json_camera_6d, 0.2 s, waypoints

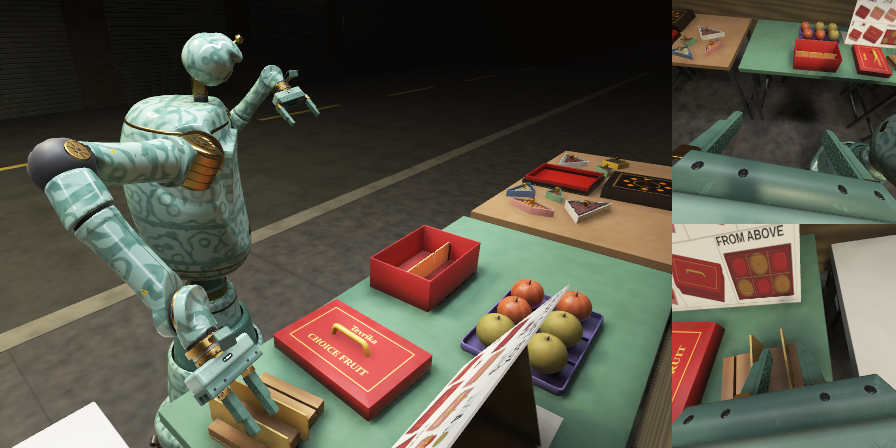R -117 302 672, 61 79 -5, -51 35 -78, 34. L -115 -386 1555, 60 77 -19, -71 42 -57, 110. Base. Camera 637, -1 -91 -41
{"right": {"position": [-0.117, 0.302, 0.672], "rotation": [0.599, -0.506, -0.620, -0.514, 0.351, -0.783], "gripper": 0.034}, "left": {"position": [-0.115, -0.386, 1.555], "rotation": [0.361, -0.479, -0.800, -0.710, 0.416, -0.569], "gripper": 0.110}, "base": [0.000, 0.000, 0.000]}

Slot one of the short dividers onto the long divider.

{"right": {"position": [-0.118, 0.321, 0.681], "rotation": [0.606, -0.500, -0.619, -0.514, 0.347, -0.784], "gripper": 0.019}, "left": {"position": [-0.114, -0.386, 1.555], "rotation": [0.361, -0.479, -0.800, -0.709, 0.416, -0.569], "gripper": 0.110}, "base": [0.000, 0.000, 0.000]}
